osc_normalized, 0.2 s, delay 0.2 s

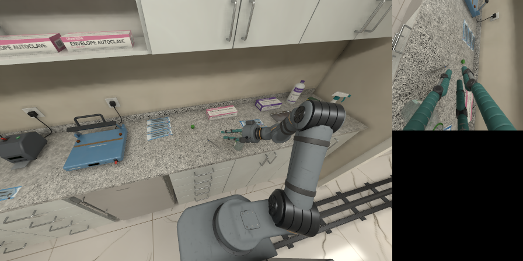R 512 -163 185, 64 53 -55, 8 67 74, 31. Camera 17 149 793, 67 -17 -72, -24 -97 0

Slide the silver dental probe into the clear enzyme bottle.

[0.056, 0.030, -0.267, 0.165, 0.133, -0.191, 0.51]
